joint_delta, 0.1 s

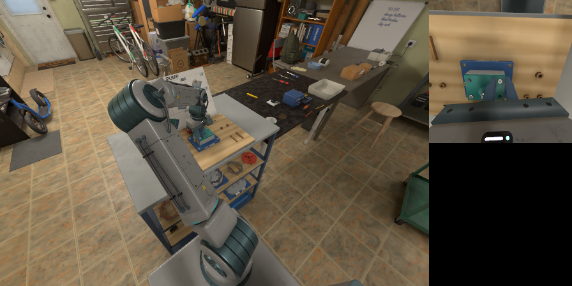R joints -15 43 -59 100 42 62 116, 524 -216 76, -1 1 -100, -10 100 1, 19. Torso joints 529. Base. Camera -12 101 643, 56 -43 -70, -61 -79 0

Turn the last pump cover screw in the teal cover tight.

R499496497498495505502505
